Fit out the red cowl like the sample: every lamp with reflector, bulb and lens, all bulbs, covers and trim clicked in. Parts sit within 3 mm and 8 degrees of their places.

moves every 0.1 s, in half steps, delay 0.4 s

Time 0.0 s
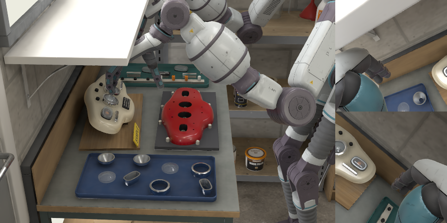C528 R483671731500600500401500487119t521486652i530630654m506630655e588681786 L473655584500600500599500514119t521513652i530370654m506370654e588670574

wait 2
B500501499
B501502498
B501504498
B501504498
B501505497
B502505497
B501505497
B501504497
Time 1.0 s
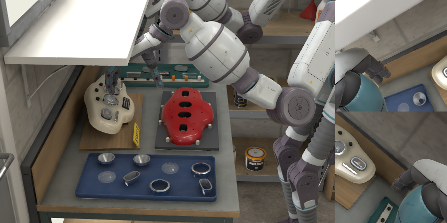C528 R483671731500600500401500487119t521486652i530630654m506630655e589681785 L472655584500600500599500513119t521513652i530370654m506370654e587670573

B501503498
B501502499
hold
hold
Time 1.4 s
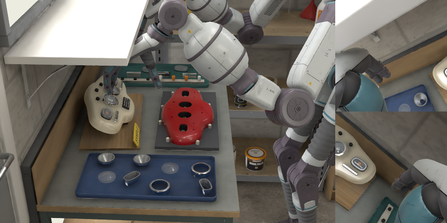C528 R483671730500600500401500488119t521486652i530630654m506630655e589681783 L471655583500600500599500513119t521513652i530370654m506370654e586670572

hold
hold
hold
hold
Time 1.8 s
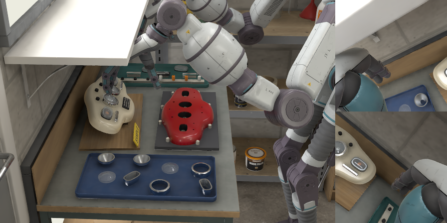C528 R483671730500600500401500489119t521486652i530630654m506630655e589681783 L471655583500600500599500512119t521513652i530370654m506370654e586670571

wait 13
Ri498500500m500488500
Ri495500500m500458491
Ri493500499m501433464
Ri494500499m503443446
Rm501471456
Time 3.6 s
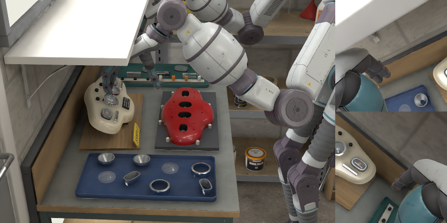C528 R483671730500600500401500489119t521486652i529630654m506627655e589681783 L471655583500600500599500512119t521513652i530370654m506370654e586670571

Rm501492476
Rm501498490
hold
hold
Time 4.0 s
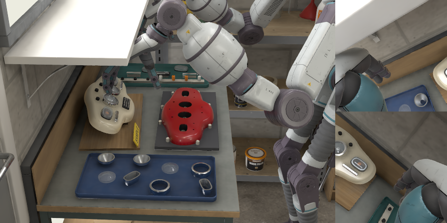C528 R483671730500600500401500489087t521486652i523629653m507558609e589681783 L471655583500600500599500512119t521513652i530370654m506370654e586670571

Rm500500499 Li499500500m500503500
Li497500500m500524497
Li494500500m501558479
Li493500499m502567450
Lm502545446
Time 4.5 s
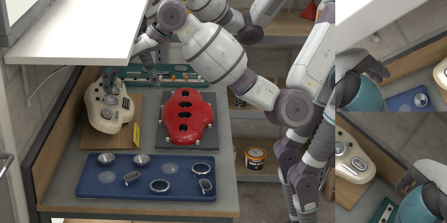C528 R483671730500600500401500489085t521486652i522629653m509554594e589681783 L471655583500600500599500512119t521513652i530370654m506370654e586670571

Lm502516463
Lm501503486
Lm500500496
hold
